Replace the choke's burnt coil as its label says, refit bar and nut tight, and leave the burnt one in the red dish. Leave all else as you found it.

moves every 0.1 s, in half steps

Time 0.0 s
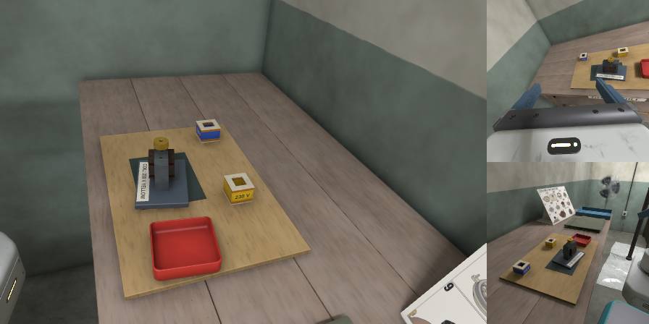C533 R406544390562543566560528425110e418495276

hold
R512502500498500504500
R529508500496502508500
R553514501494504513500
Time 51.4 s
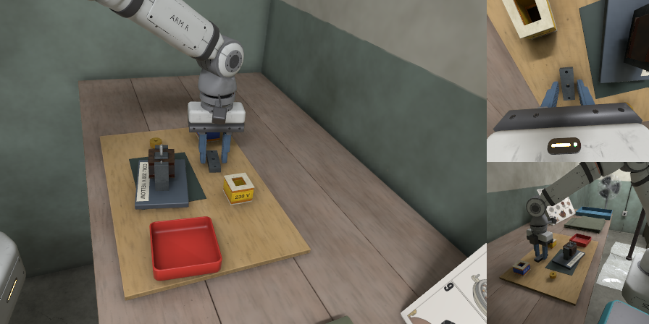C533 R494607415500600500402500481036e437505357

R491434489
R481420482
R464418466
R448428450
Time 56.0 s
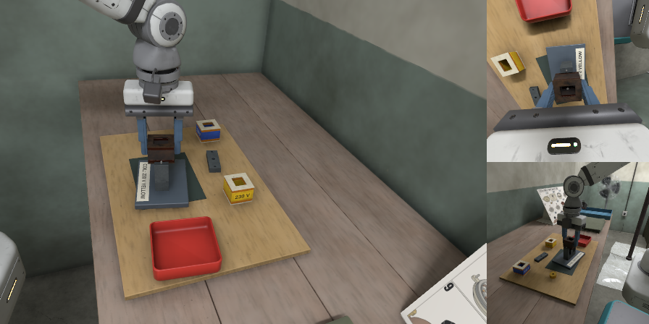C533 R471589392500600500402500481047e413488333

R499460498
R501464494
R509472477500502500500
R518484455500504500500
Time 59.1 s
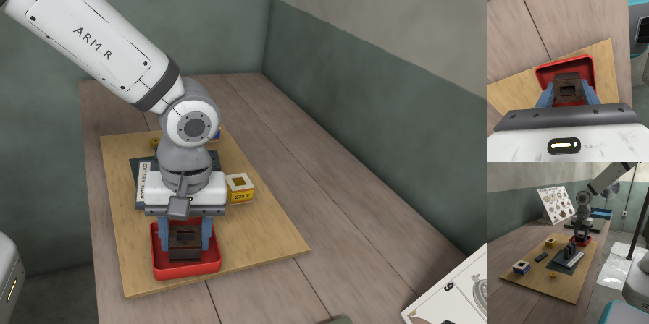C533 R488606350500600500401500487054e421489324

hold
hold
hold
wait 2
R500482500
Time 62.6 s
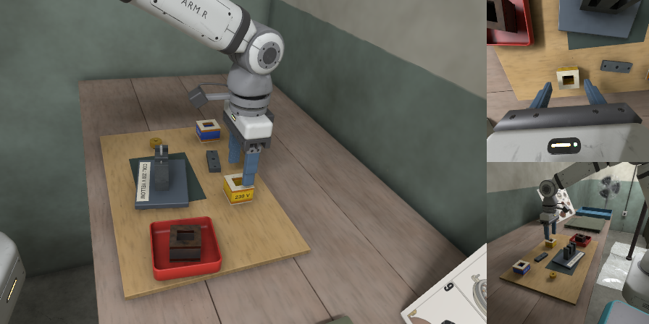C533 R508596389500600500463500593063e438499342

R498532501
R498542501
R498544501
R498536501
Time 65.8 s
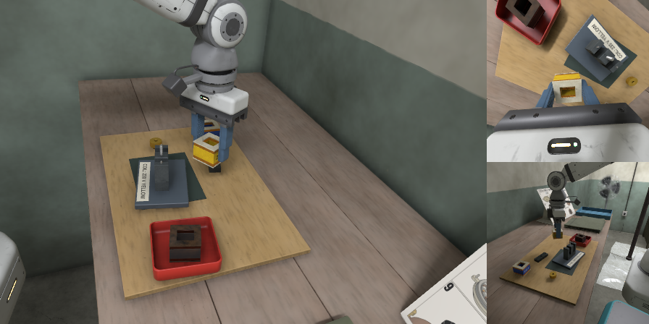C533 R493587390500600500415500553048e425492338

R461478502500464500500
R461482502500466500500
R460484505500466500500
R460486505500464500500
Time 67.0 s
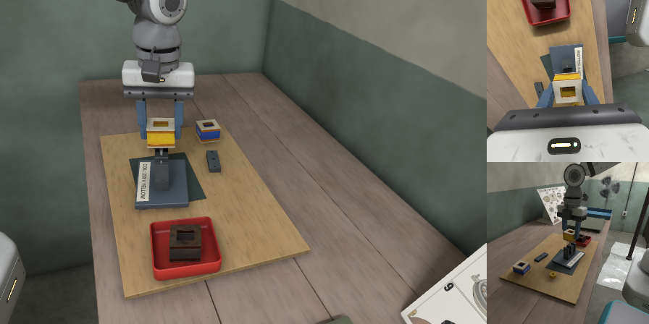C533 R471582392500600500402500482048e411487331

hold
hold
hold
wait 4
R500512500
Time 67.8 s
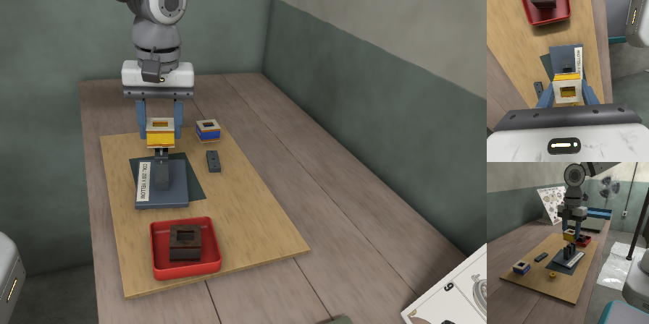C533 R471582392500600501402500482048e411487331

R500524500
R500528500
R500526500
R500522500
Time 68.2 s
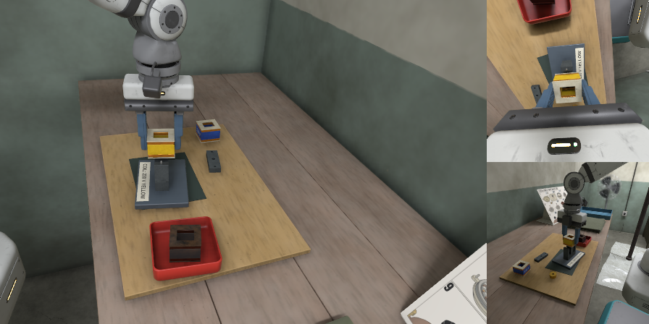C533 R471588392500600501402500482048e413488332

R500520500
R500518500
R500520500
R500524500
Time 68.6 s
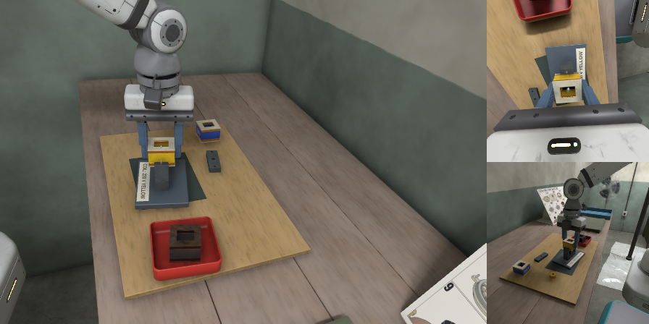C533 R471593392500600501402500482048e414489334

R500528500
R500530500
R500526500
R500514500
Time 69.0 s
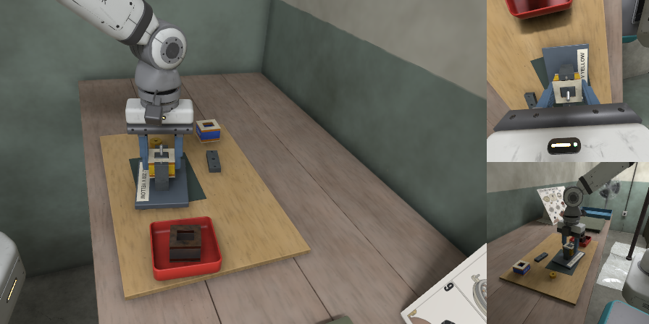C533 R471599392500600501402500482048e416490336

hold
hold
R500502500500500500511
hold
hold
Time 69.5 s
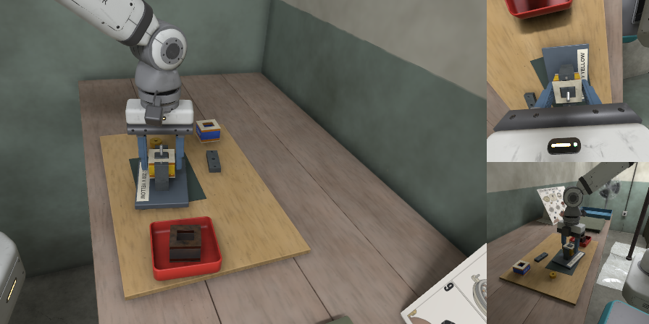C533 R471599392500600500402500482056e417490336

hold
R499500498
hold
R500500500
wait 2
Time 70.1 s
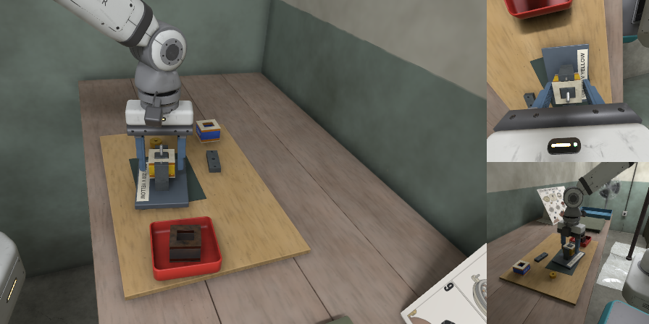C533 R471599392500600501402500482059e417490336

R500478500
R500456500
R500438500
R502432503498500501493
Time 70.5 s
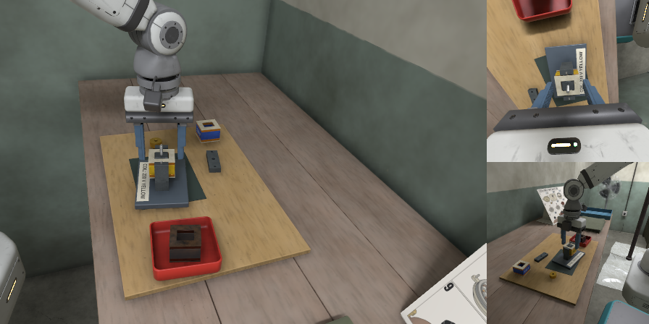C533 R471591392500600501402500482059e414488333

R515444516
R533464531
R556492552
R570514566500500500493
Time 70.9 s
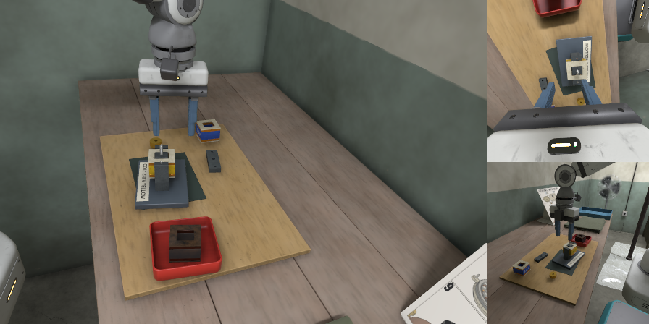C533 R478583399499600500402499481052e418490337

R573536571
R568550568501500497496
R553560551
R536562536
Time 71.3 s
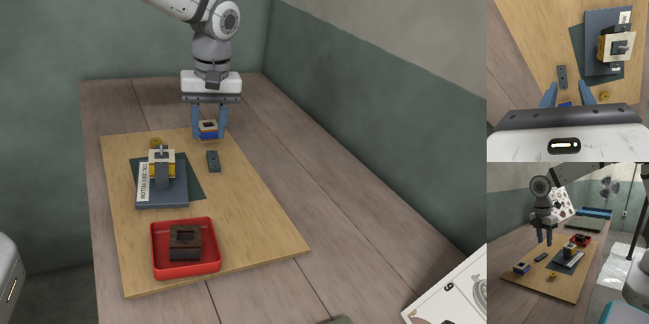C533 R492593413500600499402499481040e432500351

R519552518
R507538507
R500520500
hold
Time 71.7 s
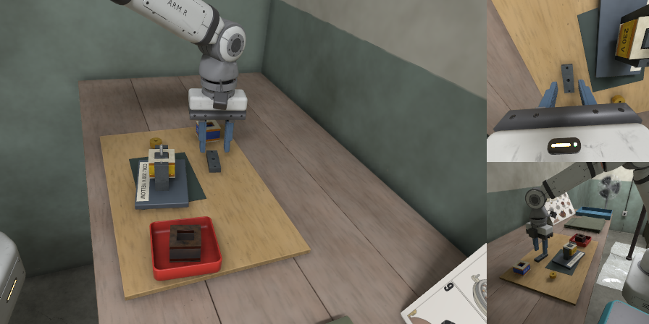C533 R495601415500600500402500481040e435504355

hold
hold
R498512501
R498524501
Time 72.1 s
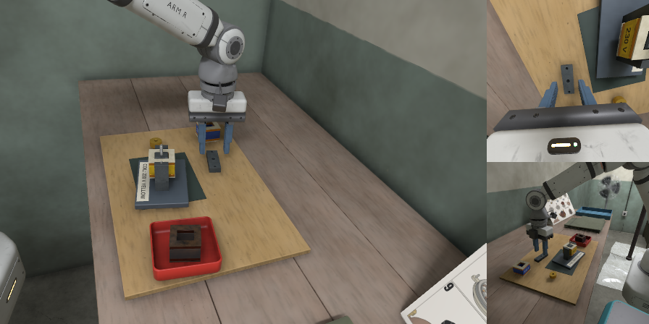C533 R494603415500600500402500482040e436504355

R500530500
R500528500
R499522498
R500516500
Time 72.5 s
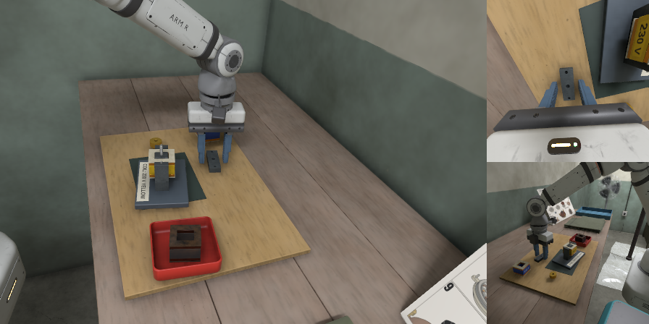C533 R494608415500600500402500482040e437505357

R500510500
hold
hold
R500498500501500502460
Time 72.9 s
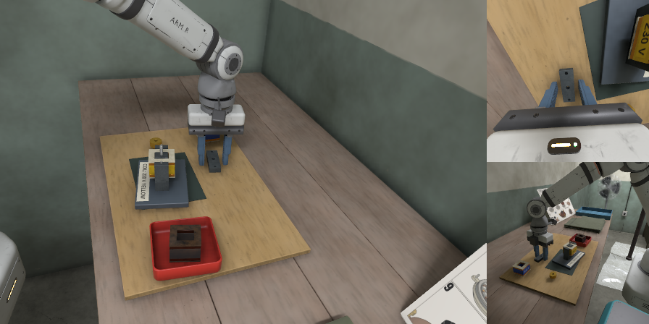C533 R494609415500600500402500482040e437506357

hold
hold
hold
hold
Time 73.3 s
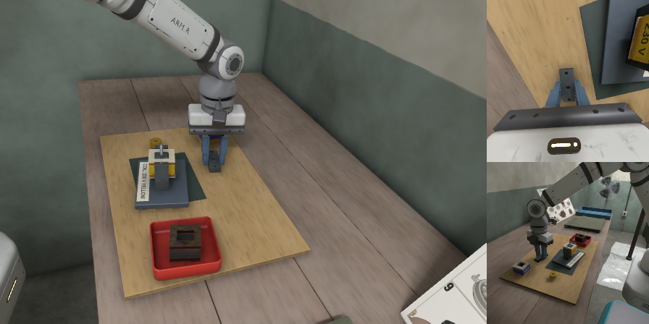C533 R495609415499600500402499482024e438506357

hold
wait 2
R499482498
R495460496
R486438485
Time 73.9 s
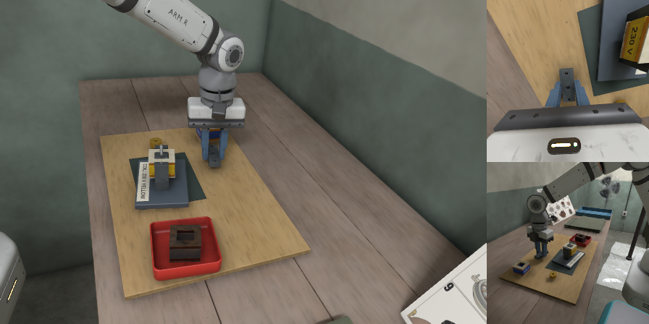C533 R494605415499600500402499482024e436504356

R474426474
R459424460
R448430450
R441442443
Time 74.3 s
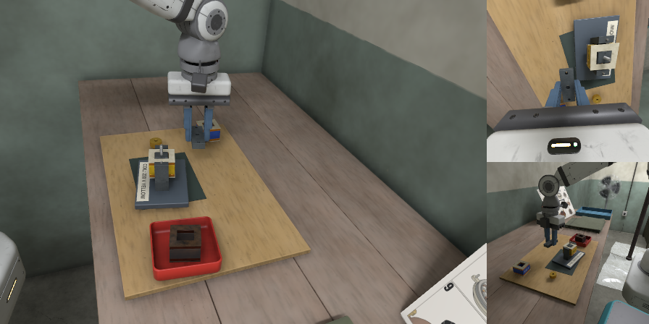C533 R485589406500600501402500482024e426495346

R439452440
R443466446
R450480454
R465496465
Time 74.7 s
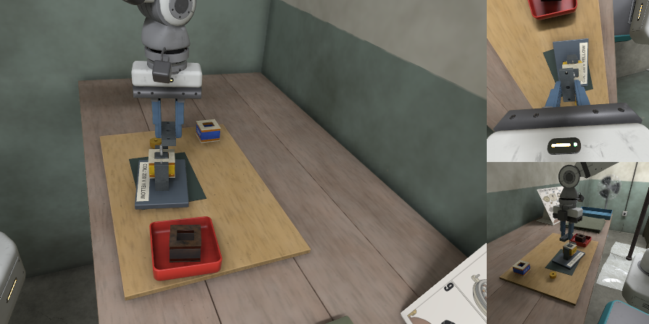C533 R473583394500600500402500482024e414489334

R479504478
R491506489
hold
hold
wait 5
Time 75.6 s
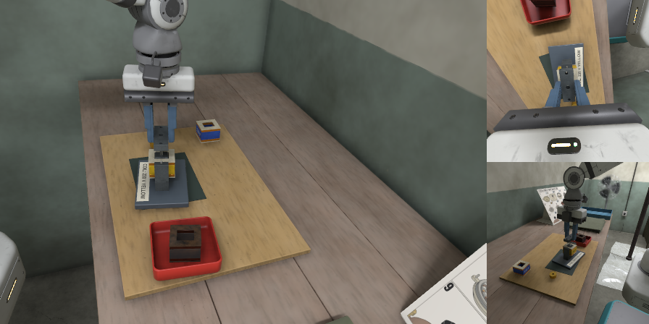C533 R471584392499600500402499481024e412488331

hold
R498508501500498500500
R498516501
R498518501
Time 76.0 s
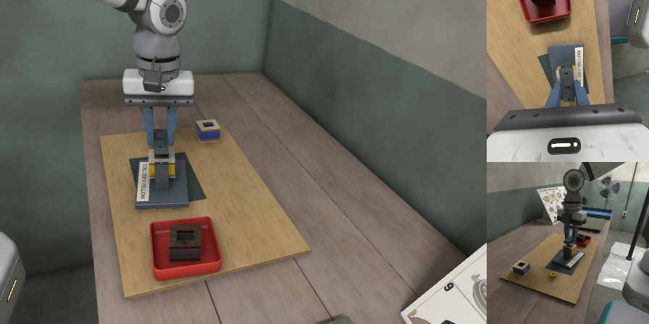C533 R471586392499600500402499481024e412488332

R500516500
R500516500
R500516500
R500516500
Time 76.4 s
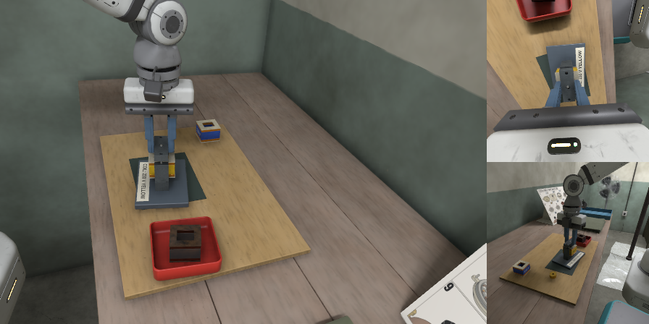C533 R471590392499600500402499481024e413488333

R500514500
R500508500
hold
hold
R500502500500500500511
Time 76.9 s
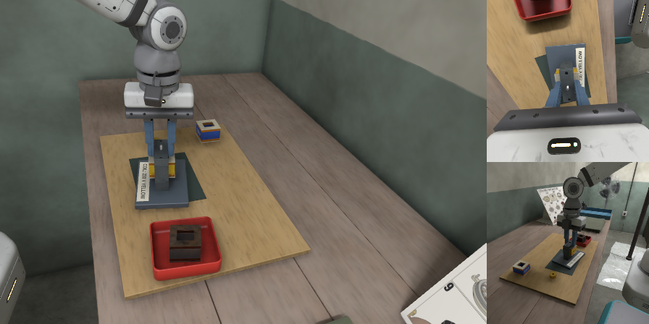C533 R471591392499600500402499481024e414489334

hold
hold
hold
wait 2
R500480500
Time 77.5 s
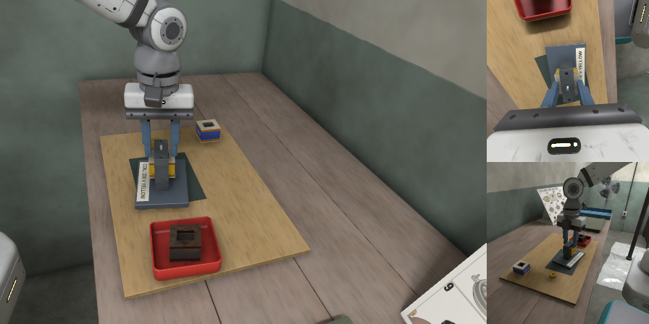C533 R471591392499600500402499481035e414489334

R498464501500498500507
R496462505500488500500
R495472515500478500500
R493484526500470500500
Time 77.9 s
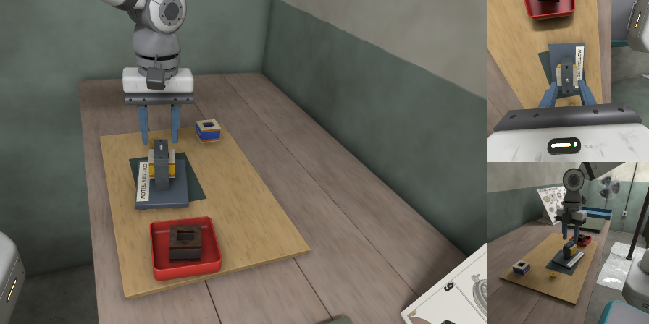C533 R470584394499600500404499472043e412488332

R488492537500466500500
R486498545500462500500
R487504549500462500500
R486506552500462500500
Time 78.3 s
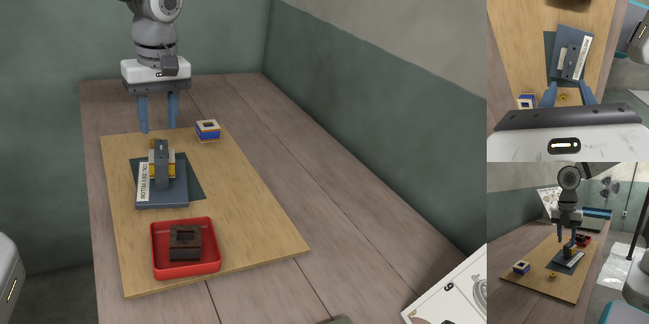C533 R468584403499600500415499447042e413489337

R483510554500462500500
R484514556500462500500
R486518555500462500500
R485522553503462501500
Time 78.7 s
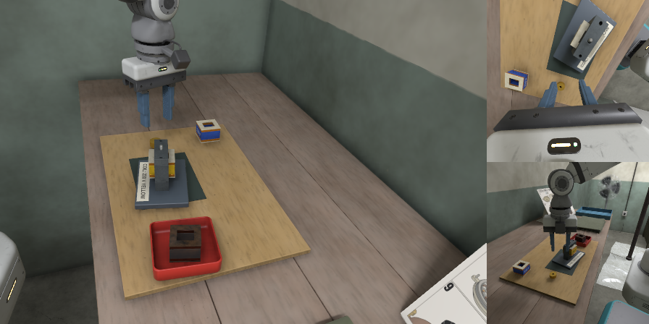C533 R464587415499600499434499425042e416492345

R485528553503462501500
R486538548500464500500
R488546539500468500500
R493544522502478499500
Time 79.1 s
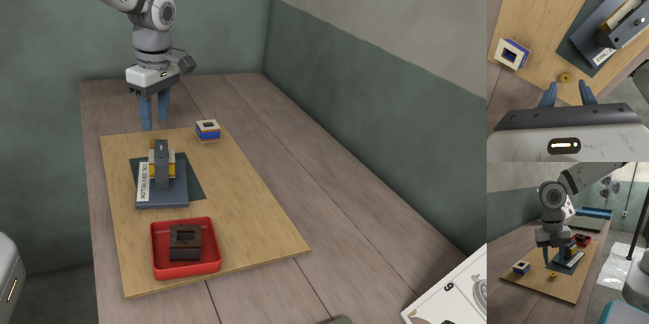C533 R461595425499600499456499410042e418496353

R498534508502488499500
R499520503
hold
R499500498
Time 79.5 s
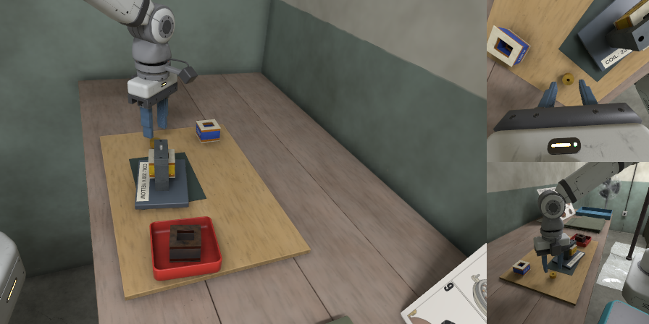C533 R461600426500600500461500408042e419497356

hold
R502502499
R500512500
R500526500
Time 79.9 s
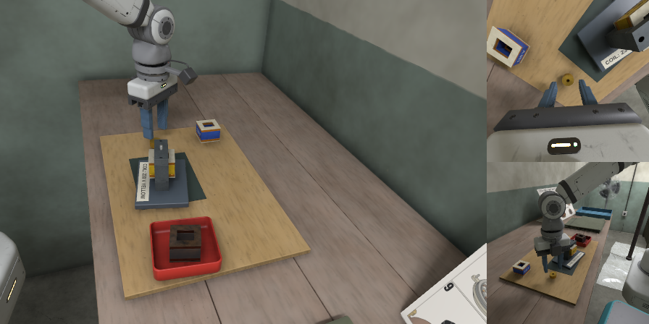C533 R461600426500600500461500408042e419497356

R500534500
R500534500
R499528498
R500520500
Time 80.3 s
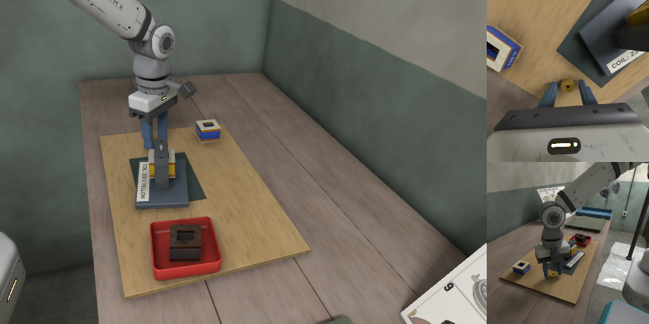C533 R461608426500600500461500408042e421499358

R500510500
hold
hold
R500498500500500500460
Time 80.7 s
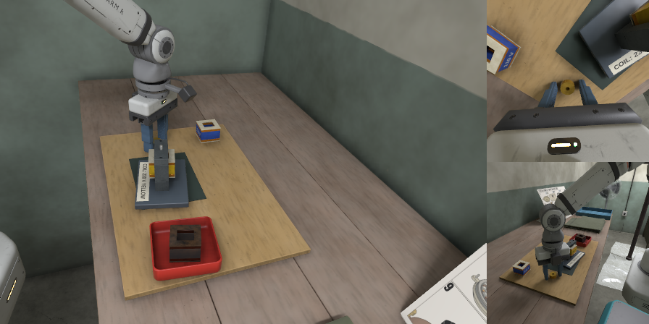C533 R461609426500600500461500408042e421500359

R500500500500500500460
R500500500500500500460
R500500500500500500466
hold
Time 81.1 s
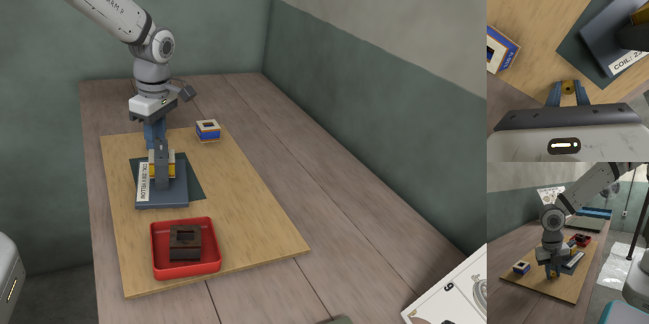C533 R461609426500600500461500408026e421500359

hold
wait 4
R501480497500496500500
R501460494500490500500
R503442483500478500500
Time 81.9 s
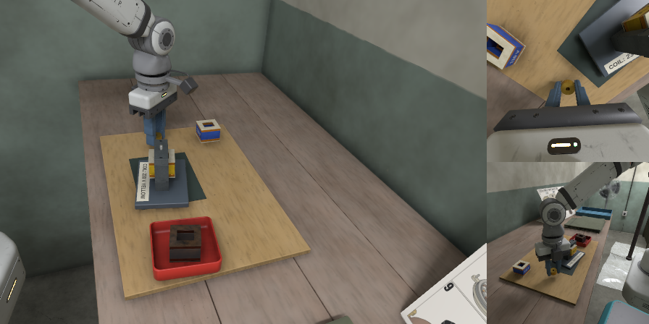C533 R461603425500600500466500406025e420498357

R509436473500468500500
R511440462500464500500
R512448456500464500500
R514456452498464501500
